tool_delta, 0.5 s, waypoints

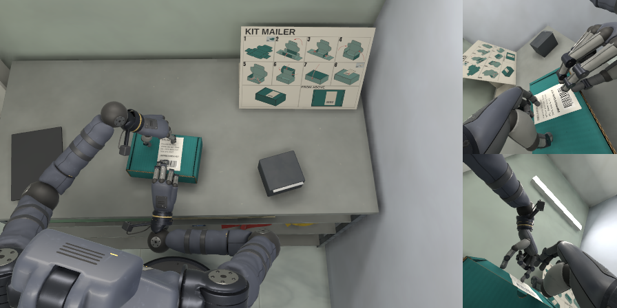R -194 1202 424, 8 34 94, 3 -94 34, 18, tips 15 30 124, 24 63 126, 6 63 125, -10 41 66, -21 39 59. L -215 1227 518, -4 100 0, -99 -4 -14, 39, tips 15 -11 124, 15 -86 125, 6 -44 75, -10 -41 66, -21 -39 60. Base. Camera 1314, 1 93 36, 100 -1 0

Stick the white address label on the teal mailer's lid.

R490499489502501499501t500500500i500500500m500500501r500500499l500500500 L498502510495500499498t500500500i499505501m500500500r500500500l500501500 B500500500
